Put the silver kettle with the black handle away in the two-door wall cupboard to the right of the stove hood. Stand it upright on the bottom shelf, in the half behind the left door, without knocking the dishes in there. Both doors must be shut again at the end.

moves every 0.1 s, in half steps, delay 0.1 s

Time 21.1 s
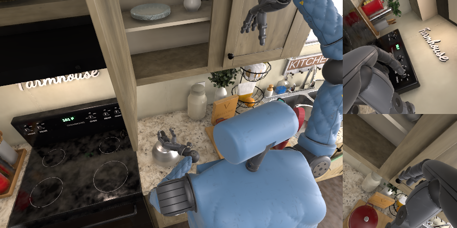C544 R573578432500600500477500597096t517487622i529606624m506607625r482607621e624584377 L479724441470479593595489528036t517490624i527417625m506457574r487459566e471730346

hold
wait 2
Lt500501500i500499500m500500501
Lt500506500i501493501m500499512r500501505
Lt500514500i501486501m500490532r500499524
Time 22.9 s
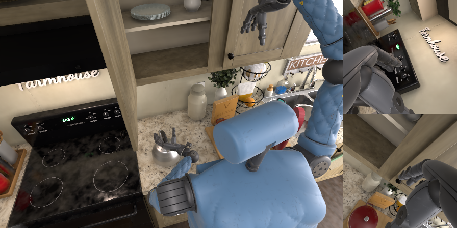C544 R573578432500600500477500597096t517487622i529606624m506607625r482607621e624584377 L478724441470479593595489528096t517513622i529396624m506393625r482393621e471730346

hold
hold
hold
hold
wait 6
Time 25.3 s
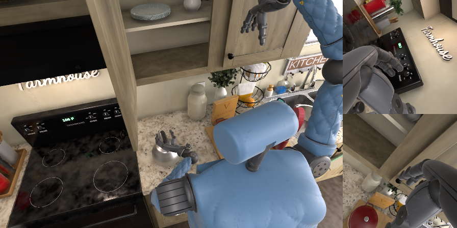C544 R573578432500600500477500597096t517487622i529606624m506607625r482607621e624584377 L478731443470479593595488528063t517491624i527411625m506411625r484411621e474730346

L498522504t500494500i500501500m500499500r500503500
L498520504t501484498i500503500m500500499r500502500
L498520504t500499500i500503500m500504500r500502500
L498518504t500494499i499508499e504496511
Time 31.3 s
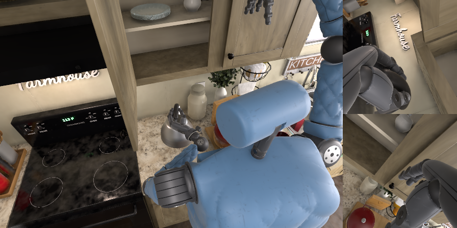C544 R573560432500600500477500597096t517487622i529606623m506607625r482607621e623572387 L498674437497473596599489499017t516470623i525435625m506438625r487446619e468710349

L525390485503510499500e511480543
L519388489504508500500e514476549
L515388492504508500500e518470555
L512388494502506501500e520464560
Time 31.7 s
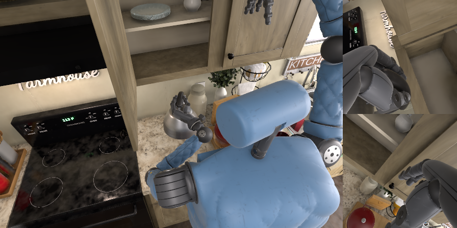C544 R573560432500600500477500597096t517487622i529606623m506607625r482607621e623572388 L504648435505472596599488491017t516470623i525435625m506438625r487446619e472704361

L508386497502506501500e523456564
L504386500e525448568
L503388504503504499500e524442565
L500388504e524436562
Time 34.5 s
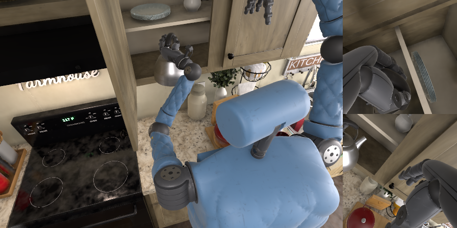C544 R573560432500600500477500597096t517487622i529606623m506607625r482607621e623572387 L492592472508470595599488488017t517470623i525434625m506438625r487446619e478664391

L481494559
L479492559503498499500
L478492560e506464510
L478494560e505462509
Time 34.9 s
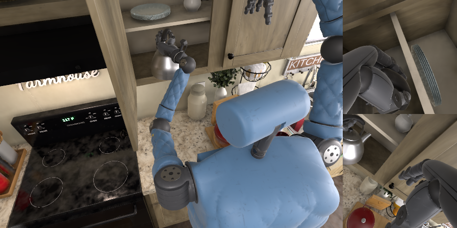C544 R573560432500600500477500597096t517487622i529606623m506607625r482607621e623572387 L488592487508470595599488488017t518470623i525434625m506438625r487446619e479658393

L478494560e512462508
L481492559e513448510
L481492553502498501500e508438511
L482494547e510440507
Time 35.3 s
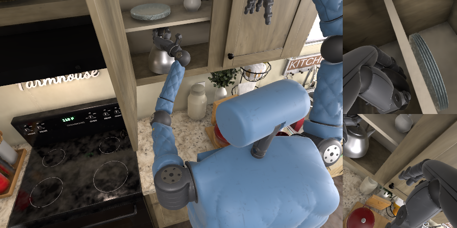C544 R573560432500600500477500597096t517487622i529606623m506607625r482607621e623572387 L483593501507469595599489489017t518470623i525434625m506438625r487446619e481648395

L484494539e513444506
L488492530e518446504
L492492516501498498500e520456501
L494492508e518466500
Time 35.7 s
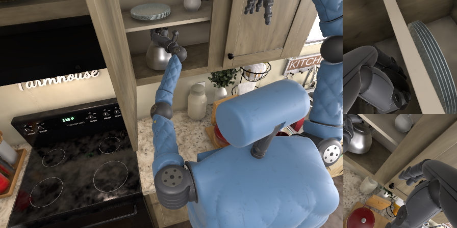C544 R573560432500600500477500597096t517487622i529606623m506607625r482607621e623572387 L480593510506469595599488490017t517470623i525434625m506438625r487446619e483638395

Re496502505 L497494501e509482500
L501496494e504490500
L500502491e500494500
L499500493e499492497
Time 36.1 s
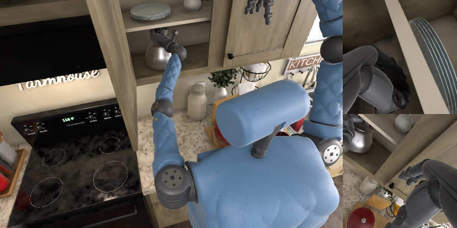C544 R573560432500600500477500597096t517487622i529606623m506607625r482607621e623572387 L480593510506469595599488490017t517470623i525434625m506438625r487446619e483636395

L498502495
L499504497t505478493i499516494m500509496
L499502497498500499500t502491498i499507498m500504499
Lt499500500i500499500m500499500
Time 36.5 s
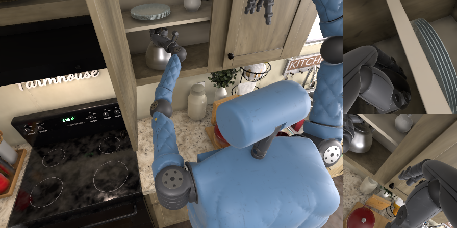C544 R573560432500600500477500597096t517487622i529606623m506607625r482607621e623572387 L480594510506469595599488490018t517471623i525434625m506439625r487446619e482636395

Lt500501500m500498500r500499500
L497500496t501501499i500498500m500497500r500497500
Lt501501500i500498500m500497500r500496500
Lt501503500i500496500m500495500r499494500
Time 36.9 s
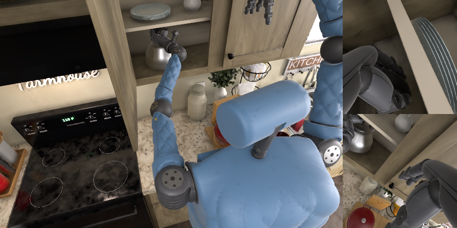C544 R573560432500600500477500597096t517487622i529606623m506607625r482607621e623572387 L480594510506469595599488490022t517473623i525433625m506437625r487445619e483636395

Lt500509500i501491500m500489500r499485501
Lt500514500i501490500m500487500r498481502
Lt500509500i501493499
Lt500504500r499491501
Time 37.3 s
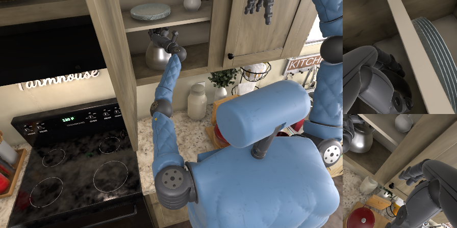C544 R573560432500600500477500597096t517487622i529606623m506607625r482607621e623572387 L480594510506470595599488490046t517485623i526422625m506423625r485426621e483636395

hold
Lr500498500
hold
Li500500501
hold
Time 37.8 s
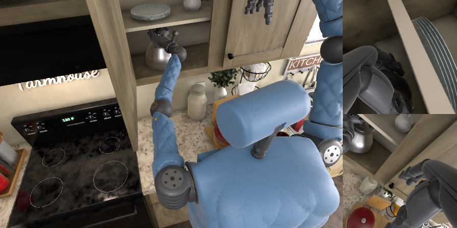C544 R573560432500600500477500597096t517487622i529606623m506607625r482607621e623572387 L480594510506470595599488490047t517485623i526422624m506422625r485422621e483636395

hold
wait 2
L499498493
L500498491
hold
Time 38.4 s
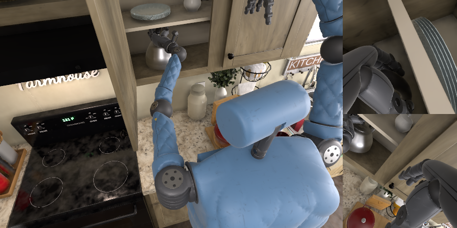C544 R573560432500600500477500597096t517487622i529606623m506607625r482607621e623572387 L480594510506470595599488490047t517485623i526422625m506422625r485422621e482636395

hold
L499496484500496500500t500501501i500499500m500498500r500498500
L498496472502488501500t500507501i501493500m500493500r499492500
Re498502504 L496496454502480501500t500510500i501490499m500490499r499490500e502524501
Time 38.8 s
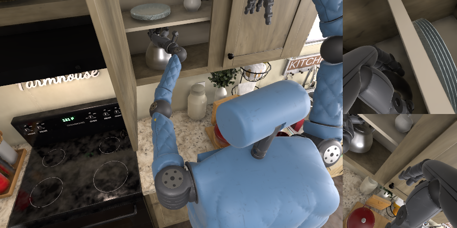C544 R573560432500600500477500597096t517487622i529606623m506607625r482607621e623572387 L480594509505470595599488491047t517485623i526422625m506422625r485422621e481637395

L494496437500472500500t500508500i501492500
L494498429500468500500
L498498426503470499500
L506508423510476494500
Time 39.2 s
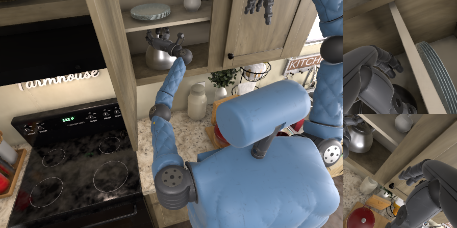C544 R573560432500600500477500597096t517487622i529606623m506607625r482607621e623572388 L478594497487469594599488510066t517494624i527412625m506412624r484412621e480643395

L516518421517482488500t500497500i500502500m500503501r500503500e494536495
L525538425524490483500t500492500i499507500m500509501r501508500
L532554433529498481500t500489500i499511500m500512500r501512500
L535574446531502482500t500490500i499511500m500512500r501512500
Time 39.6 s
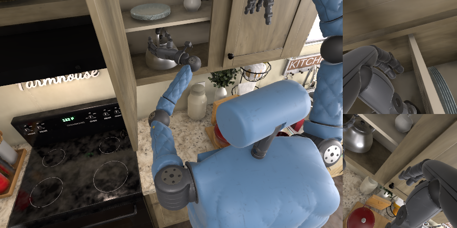C544 R573560432500600500477500597096t517487622i529606623m506607625r482607621e623572388 L481599481472461588595478521061t517492624i527414625m506415625r484415621e479652394

L530586455532506484500t500490500i499511500m500513500r501512500e502574481
L522594459530512488500t500491500i499513500m500512500r501512500e489580472
L508598460527516491500t500490500i499512500m500508500r501508500e475582464
L494598457522520495500t500490500i499507500m500506500r501506500e456580453
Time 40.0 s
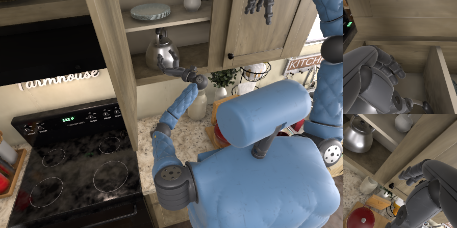C544 R573560432500600500477500597096t517487622i529606623m506607625r482607621e623572388 L488620469471444578592462507031t517479624i526431625m506433625r486432621e477673387

L481594456520524501500t500497499i500503499m500503499e438576439
L466588451516526508500t501489497i499508498m500506499r500502500e420566426
L454582447514528513500t500497500i500501500m500501500e404550414
L443572444511528519500t500493498i500504499m500502499e393530404
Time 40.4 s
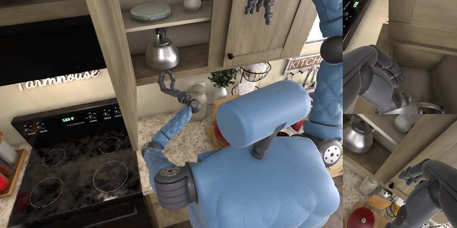C544 R573560432500600500477500597096t517487622i529606623m506607625r482607621e623572388 L484638461484435574592463488018t517471623i525437624m506437624r486436621e465686376

L433562441508526521500t499503501i500497501m500498500e390510397
L425550438506524525500t500502500m500499500e392488393
L421540438505522527500e399470392
L417528438504520529500t500501501i500499500e409454394
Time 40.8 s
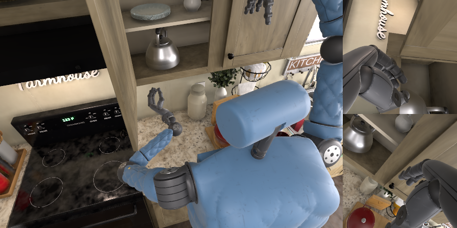C544 R573560432500600500477500597096t517487622i529606623m506607625r482607621e623572388 L468653446513429570592482464015t517469623i525438625m506437624r486436621e435686347

L413518436504518529500e419440400
L411508435503514530500e434432406
L413498436503510530500e447430415
L416486435505506531500e460430426
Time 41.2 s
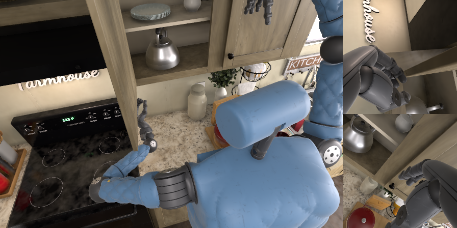C544 R572560432500600500477500597096t517487622i529606623m506607625r482607621e623572388 L450658433538434565588504453016t517470624i525437625m506437624r486436621e420672325

L421474434507504532500e470430433
L434456433510502531500e477428440
L456442435512500530500
L486430445509504528500
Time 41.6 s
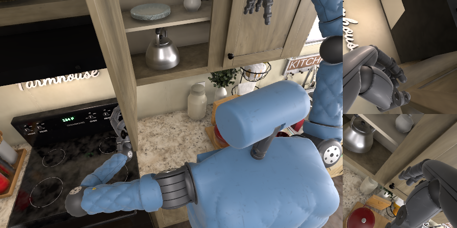C544 R572560432500600500477500597096t517487622i529606623m506607625r482607621e623572388 L434651418554442560583527451016t517470624i525437625m506437624r486436621e414656311

L514424456506508525500
L525440470505508518500
L525462485502506510500
L515480496
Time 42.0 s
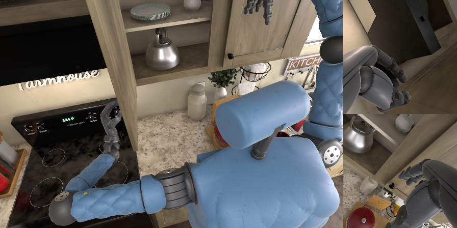C544 R573560431500600500477500597096t517487622i529606623m506607625r482607621e623572388 L436638410566449555575542449016t517470624i525437625m506437624r486436621e414646304

L507492499501502503500
hold
hold
hold
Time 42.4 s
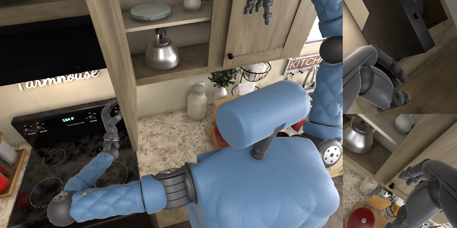C544 R572560432500600500477500597096t517487622i529606623m506607625r482607621e622572388 L437637410568450554573543448016t517470624i525437625m506437624r486436621e414646304

hold
L505496498
L508496502
hold
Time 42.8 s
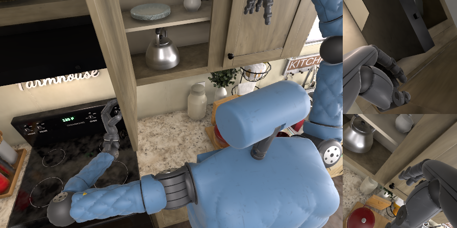C544 R572560432500600500477500597096t517487622i529606623m506607625r482607621e623572388 L437637410568450554573543448016t517470624i525437625m506437624r486436621e414646304

hold
hold
hold
L511498496500496500500
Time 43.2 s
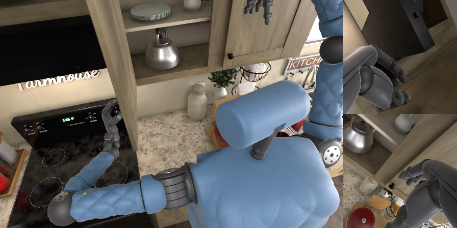C544 R572560432500600500477500597096t517487622i529606623m506607625r482607621e623572388 L438637410568450554573543448016t517470624i525437625m506437624r486436621e414646304

L520498496500490500500
L531498495500488500500
L539498497500486500500
L545498499500490500500
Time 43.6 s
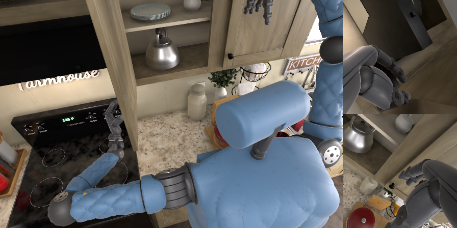C544 R572560432500600500477500597096t517487622i529606623m506607625r482607621e623572388 L442637410564450559577543453016t517470624i525437625m506437624r486436621e414647305

L548496501500496500500
L556496504
L560496509
L562496514500500500500t500503500
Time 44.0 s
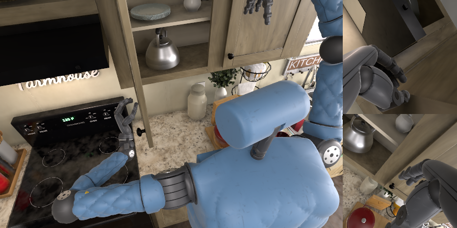C544 R572560432500600500477500597096t517487622i529606623m506607625r482607621e623572388 L452637411561450561579543456014t517468623i525437625m506437624r486436621e414650307

L565496518
L565498522500498500500t500503500
L565498527500496500500
L562496532500494500500t500501500
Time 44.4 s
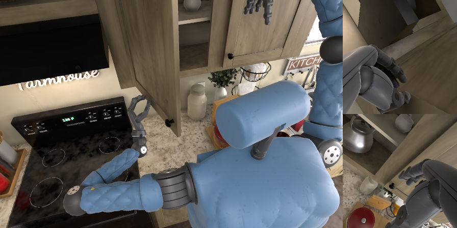C544 R572560432500600500477500597096t517487622i529606623m506607625r482607621e623572388 L467637417560450562580542457016t517470623i525437625m506437624r486436621e416662319

L559496535500494500500e521546563
L557498538499494502500e524542565
L554498541499492502500t500499500e531544566
L551498546500490500500i500501500e537542571
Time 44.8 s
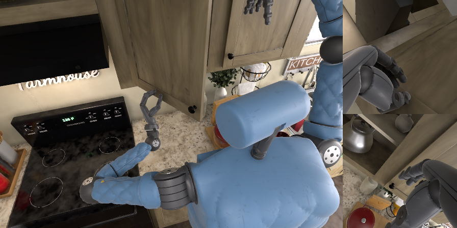C544 R572560432500600500477500597096t517487622i529606623m506607625r482607621e623572388 L478637425557450565582543461017t517470623i525437625m506437624r486436621e419670329

L547498549500488500500t500496499i500503499m500501500
L545498550500486500500t500499500i500499500m500500501
L539498552500486500500i500499500
L534496554500484500500m500499500
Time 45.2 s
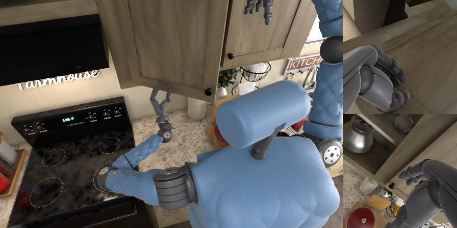C544 R573560432500600500477500597096t517487622i529606623m506607625r482607621e623572388 L488637438550450571586542470015t517468623i525438624m506437625r486436621e431681348

L530496554500484500500
L523498553500484500500
L520498552499482502500
L515496547499484502500e540500546
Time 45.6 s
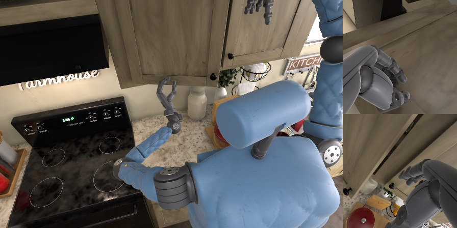C544 R573560432500600500477500597096t517487622i529606623m506607625r482607621e623572388 L493637451540450577588543482016t517469623i525437624m506437625r486436621e442684360

L511498543500486500500e537496542
L507498537500486500500
L506498534500486500500
L504496529500488500500
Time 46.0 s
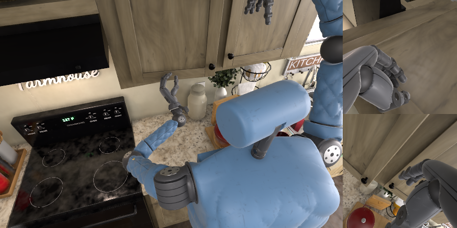C544 R573560432500600500477500597096t517487622i529606623m506607625r482607621e623572388 L495637460533450580590543490016t517469623i525437624m506437625r486436621e448684366

L502496523498490499500
L500498518498492499500
L499498515500492500500
L499498511
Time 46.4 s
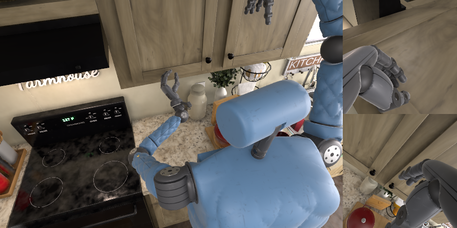C544 R573560432500600500477500597096t517487622i529606624m506607625r482607621e623572388 L495637466526450583590543498016t517469623i525437624m506437625r486436621e455684372

L501496507500496500500
L501496503
L501498503500498500500
L499498502
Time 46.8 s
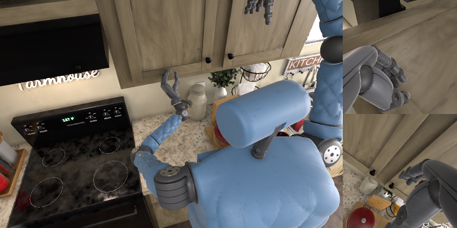C544 R573560432500600500477500597096t517487622i529606624m506607625r482607621e623572388 L495637468524450583590543500016t517469623i525437624m506437625r486437621e456684373

hold
hold
Lt500504500i500496500m500497500r500496500
L504498491500500500500t500509500i501491500m500491500r499494500
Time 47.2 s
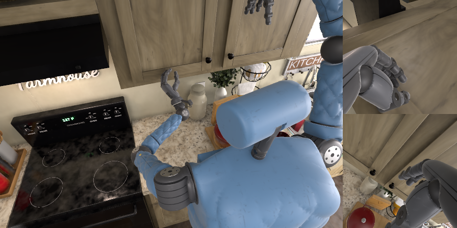C544 R573560432500600500477500597096t517487622i529606623m506607625r482607621e623572388 L494637468524450583590543500017t517469623i525437624m506436625r486437621e457684373

L510498478t500515500i501486500m500486500r499487500
L521498457t500517500i502483500m500485500r499485500e492508489
L527496438t500518500i502482500m500484500r498482500e490512484
L531496431t500516500i501485500m500485500r499485501e493518481
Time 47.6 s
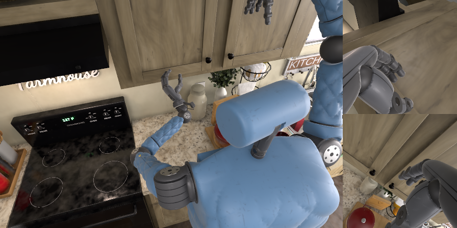C544 R573560432500600500477500597096t517487622i529606623m506607625r482607621e623572388 L498637460524450583590543500053t517487623i527418625m506419625r484420621e455686370

L529496434r499488500e499518484
L522498453e501512489
L514498471
L507498486
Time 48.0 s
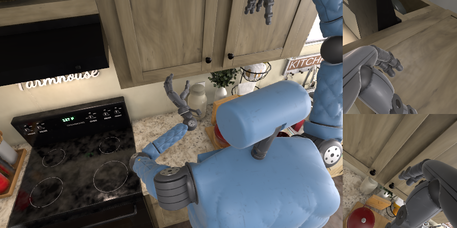C544 R573560432500600500477500597096t517487622i529606623m506607625r482607621e623572388 L503637449524450583590543500073t517498623i528409625m506409625r483409621e455689367

hold
hold
hold
hold
hold
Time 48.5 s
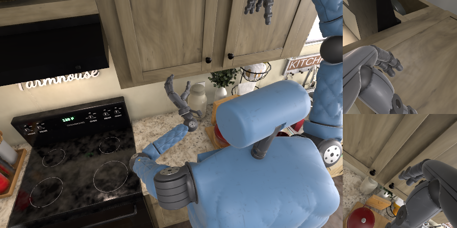C544 R573560432500600500477500597096t517487622i529606623m506607625r482607621e623572388 L504637449524450583590543500073t517498623i528409625m506409625r483409621e455689367

L499498497
L497498496
hold
hold
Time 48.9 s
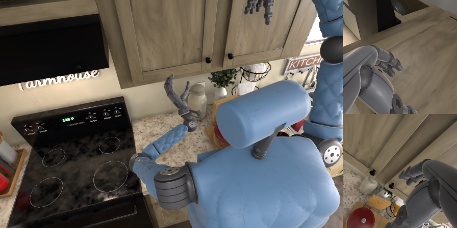C544 R573560432500600500477500597096t517487622i529606623m506607625r482607621e623572388 L503637449524450583590543500073t517498623i528409625m506409625r483409621e454689367

hold
hold
hold
hold
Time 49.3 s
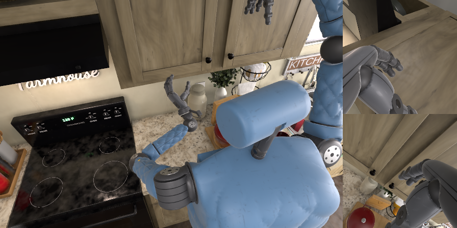C544 R573560432500600500477500597096t517487622i529606623m506607625r482607621e623572388 L503637449524450583590543500073t517498623i528409625m506409625r483409621e454689367

hold
hold
hold
hold
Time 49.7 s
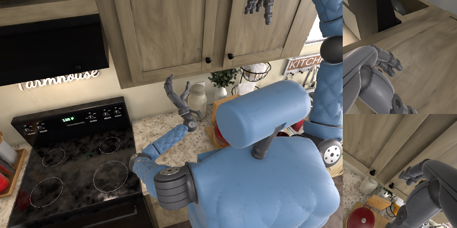C544 R573560432500600500477500597096t517487622i529606623m506607625r482607621e623572388 L503637449524450583590543500073t517498623i528409625m506409625r483409621e454689367

done
